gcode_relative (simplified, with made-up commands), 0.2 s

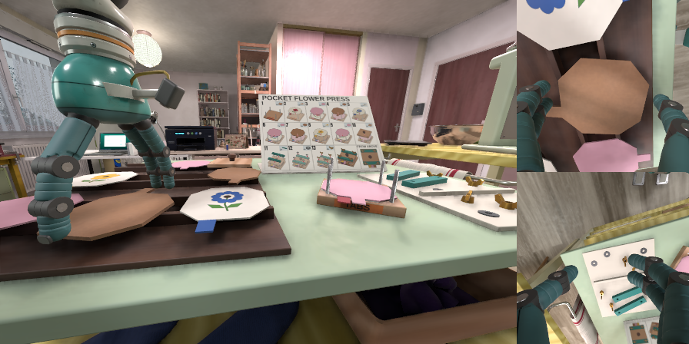R 404 -420 996, 0 0 -100, -1 100 0, 60, tips 0 -39 145, 12 38 146, -12 38 146. L 371 193 848, -1 0 -100, -100 2 1, 124, tips 0 71 146, 12 -70 147, -12 -70 147. Base. Camera 184 9 924, 97 9 -23, 9 -100 0

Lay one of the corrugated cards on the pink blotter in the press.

T1 G91 G1 X0.0 Y0.0 Z0.0 A0.0 B0.0 C0.0 S60.4
T2 G91 G1 X0.3 Y0.2 Z-11.0 A0.0 B0.0 C0.0 S123.9
